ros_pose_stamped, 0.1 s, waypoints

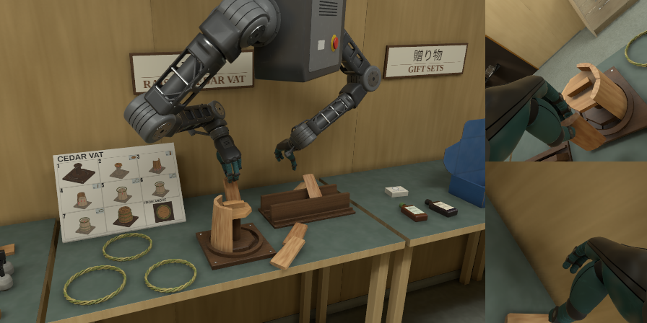R 151 -299 151, 5 -44 -90, 90 -37 23, 69, tips 15 5 124, 24 89 125, 6 89 125, -10 40 66. L 193 72 206, -3 -19 -98, 86 -50 7, 7, tips 15 -35 124, 23 -58 125, 5 -57 125, -10 -42 56. Base. Camera -464 1096 692, 48 -81 -33, -86 -51 -1
right_pose: {position: {x: 0.1508, y: -0.2989, z: 0.1509}, orientation: {x: 0.822, y: 0.522, z: -0.098, w: 0.204}}
right_gripper: {position: 0.0689}
right_thumb: {thumb_x: 0.0150, thumb_y: 0.0046, thumb_z: 0.1244}
right_index: {index_x: 0.0237, index_y: 0.0885, index_z: 0.1252}
right_middle: {middle_x: 0.0065, middle_y: 0.0885, middle_z: 0.1248}
right_ring: {ring_x: -0.0100, ring_y: 0.0403, ring_z: 0.0661}
left_pose: {position: {x: 0.1926, y: 0.0718, z: 0.2058}, orientation: {x: 0.865, y: 0.493, z: -0.059, w: 0.074}}
left_gripper: {position: 0.0072}
left_thumb: {thumb_x: 0.0148, thumb_y: -0.0353, thumb_z: 0.1238}
left_index: {index_x: 0.0227, index_y: -0.0577, index_z: 0.1251}
left_middle: {middle_x: 0.0054, middle_y: -0.0573, middle_z: 0.1248}
left_ring: {ring_x: -0.0100, ring_y: -0.0423, ring_z: 0.0562}
base: {forward: 0.0000, left: 0.0000, turn_left: 0.000}

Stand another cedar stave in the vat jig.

right_pose: {position: {x: 0.1312, y: -0.3418, z: 0.1112}, orientation: {x: 0.758, y: 0.643, z: -0.043, w: 0.100}}
right_gripper: {position: 0.0692}
right_thumb: {thumb_x: 0.0156, thumb_y: 0.0043, thumb_z: 0.1243}
right_index: {index_x: 0.0237, index_y: 0.0882, index_z: 0.1253}
right_middle: {middle_x: 0.0065, middle_y: 0.0882, middle_z: 0.1250}
right_ring: {ring_x: -0.0100, ring_y: 0.0405, ring_z: 0.0660}
left_pose: {position: {x: 0.1915, y: 0.0965, z: 0.1972}, orientation: {x: 0.902, y: 0.429, z: 0.015, w: 0.047}}
left_gripper: {position: 0.0000}
left_thumb: {thumb_x: 0.0158, thumb_y: -0.0563, thumb_z: 0.1148}
left_index: {index_x: 0.0219, index_y: -0.0463, index_z: 0.1210}
left_middle: {middle_x: 0.0051, middle_y: -0.0461, middle_z: 0.1191}
left_ring: {ring_x: -0.0100, ring_y: -0.0423, ring_z: 0.0561}
base: {forward: 0.0002, left: -0.0003, turn_left: 0.000}
